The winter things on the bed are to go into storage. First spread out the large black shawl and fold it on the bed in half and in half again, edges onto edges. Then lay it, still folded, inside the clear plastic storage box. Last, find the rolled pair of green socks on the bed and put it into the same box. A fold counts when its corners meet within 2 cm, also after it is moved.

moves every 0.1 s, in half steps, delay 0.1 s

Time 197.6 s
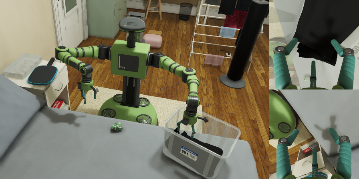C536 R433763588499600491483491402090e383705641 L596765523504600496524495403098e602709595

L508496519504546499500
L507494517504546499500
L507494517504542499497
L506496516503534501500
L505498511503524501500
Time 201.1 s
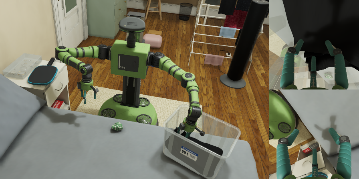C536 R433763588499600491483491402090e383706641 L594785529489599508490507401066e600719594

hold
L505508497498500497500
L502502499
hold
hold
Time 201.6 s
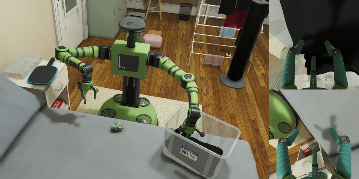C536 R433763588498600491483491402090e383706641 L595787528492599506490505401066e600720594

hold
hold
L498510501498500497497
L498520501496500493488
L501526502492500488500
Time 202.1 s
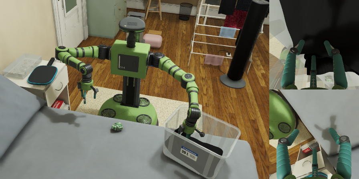C536 R433763588499600491483491402090e383706641 L595788528493600505490505401055e601720594

L503522498489500483487
L505514497485500481500
L505508497484500480490e521484517
L507508496485500481490e517488515
L508508494490500485490
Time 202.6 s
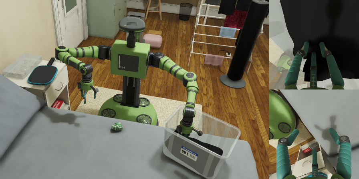C536 R433763588499600491483491402090e383706641 L595790528506600495490496401034e605718597

L511508495494500492490
L511508495499500496490
L509506496501500497490
hold
hold
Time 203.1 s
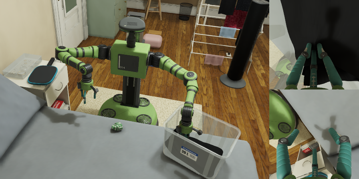C536 R433763588499600491483491402090e383706641 L597791527510599493490494401021e605718597

L503508501500500500490
L503508501500500500490
L503508501500500500491
L503506501500500500491
L503508501502500499492
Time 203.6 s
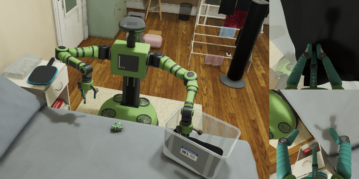C536 R433763588499600491483491402090e383706641 L597791527510599492489493401016e605718598

L503508501502500499492
L501508502502500499492
hold
hold
hold
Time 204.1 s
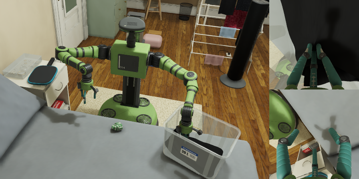C536 R433763588499600491483491402090e383706641 L597791527510599492489493401015e605718598

L506480498499498498500
L511454495496498493500
L516428492493500490500
L515418490492500488500
L517414486491498487500
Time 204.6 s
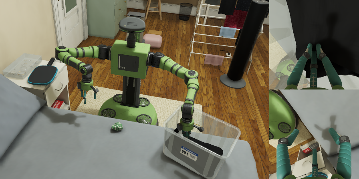C536 R433763588498600491483491402090e383706641 L599781526515598489489490401014e607715599

L524412482490496485500
L533406473485494481500e499464503
L544402465480492477500e497458502
Re500494500 L553398457475490473500e493464497
L560396453473488470500e492468498
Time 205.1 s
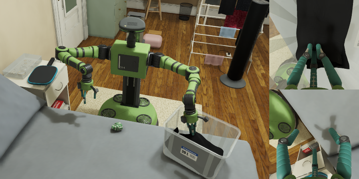C536 R433763588498600491483491402090e383706641 L606761520529593479491480402014e607707600

L562402449470486470500e488474493
L564412448468484471500e488476496
L564422448467484472500
L565432449465484473500
L565436449464484471500
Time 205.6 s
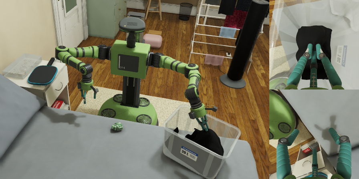C536 R433763588498600491484491402090e383705641 L620743509549579463496460408013e604702598

L560436450463484474500
L556432450462484475500
L554428454459484479500
L549426458461484481500
L543422464463484484500
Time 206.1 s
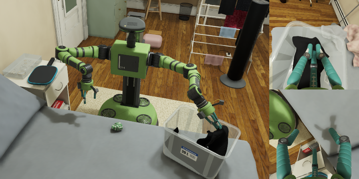C536 R433763588498600491484491402090e383705641 L632728498566557451498437422012e600701596

L530420470467488486500
L522416478472490490500
L513416487476494492500
L507414493479496495500
L504418495484496494500e484470501
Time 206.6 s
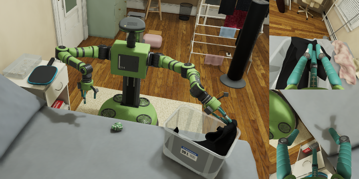C536 R433763588498600491483491402090e383705641 L636711494573543446498423436012e597698594

L502424496487496495500
L502438496488496496500
L501454497491498497500
L502474499493498497500
hold
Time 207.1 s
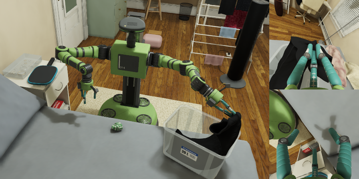C536 R433763588498600491483491402090e383705641 L637699493575537444497418442012e593694593

hold
hold
hold
hold
hold
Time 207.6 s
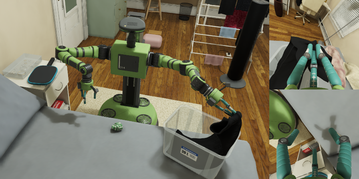C536 R433763588498600491483491402090e383705641 L637698493575536444497418443012e593694593

hold
L503528501503500501500
L506556501507500500500
L508580502512502499500
L507586503513502501500
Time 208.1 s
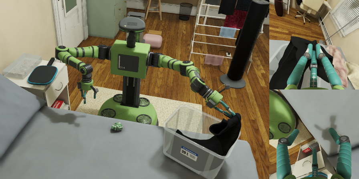C536 R433763588499600491483491402090e383705641 L637705493575538445497420440012e595696593

L503584508514502503500
L496584512514502507500
L485580520517502510500
L473576528518504517500
L456568539523504520500e525502519
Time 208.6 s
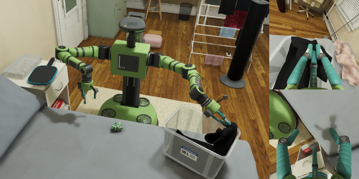C536 R433763588499600491483491402090e383705641 L636723496571547448499427432012e600702595

L446560548526504528500
L437554550530504530500
L436552552531504535500
L436550548533506535500
L438548547532506536500
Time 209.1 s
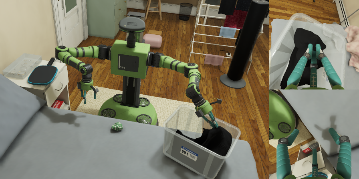C536 R433763588499600491483491402090e383705641 L623735506557571458511443418012e604702598

L440544543532508536500
L444540538530506533500
L455532530525506527500
L467524522518504519500
L482514512
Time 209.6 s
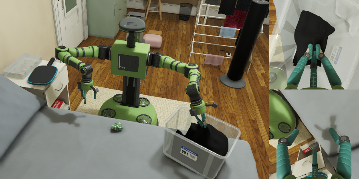C536 R433763588499600491484491402090e383705641 L613743514538588472517464408011e604702598

hold
L498502501501500502500
L500500500501500502500
hold
hold
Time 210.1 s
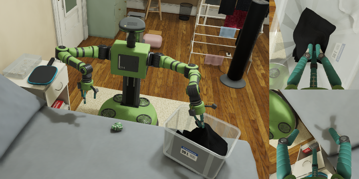C536 R433763588498600491484491402090e383705641 L612744515536590474518466408011e604703598

hold
hold
L498504501503502501500
L481520508509510506500
L465540516517520510500
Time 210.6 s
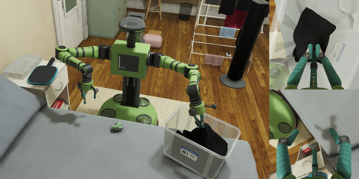C536 R433763588498600491483491402090e383705641 L611745515535590475517468407011e603703598

L452556522522528514500e503508501
L449564525524530515500e499512496
L450564522524528518500
L453566520522526519500
L459566518521524520500
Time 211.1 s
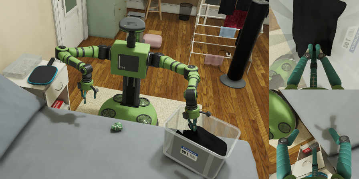C536 R433763588499600491483491402090e383705641 L601757520520597485500485401011e603706597

L465562516518522519490
L470550513514516514500
L478538510511512512500
hold
hold
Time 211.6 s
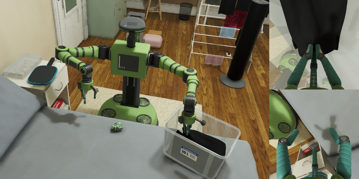C536 R433763588499600491484491402090e383705641 L595768522509599493489494401010e602711595

L498502501
hold
hold
hold
hold
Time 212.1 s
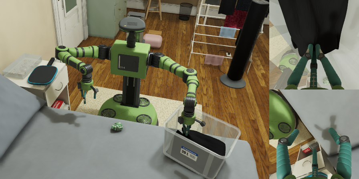C536 R433763588498600491483491402090e383705641 L595768523508599493489494401010e602711595

L484512506507502507500
L471526510513502515500
L463538513515502519500
L469542511512500518500
L478544510509500513500
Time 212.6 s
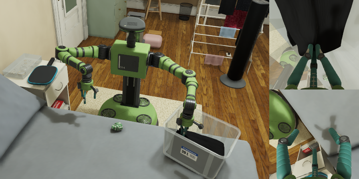C536 R433763588499600491483491402090e383705641 L590773524500600501489500401010e600713593

L486544507507500510500
L491536504504500507500
L494526502503500505500
L497514502
hold
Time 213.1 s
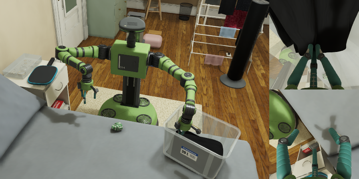C536 R433763588498600491483491402090e383705641 L588780525495600504489504401010e598717592

hold
hold
hold
L502476489498502497500
L503450479494506492500
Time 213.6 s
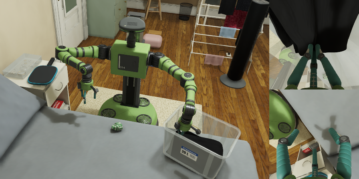C536 R433763588498600491483491402090e383705641 L588780525495600504489503401010e599717592

L503430469491508490500
L503426469491510487500e480460492
L509428467490510485500
L513430465489510483500
L518430462487508480500
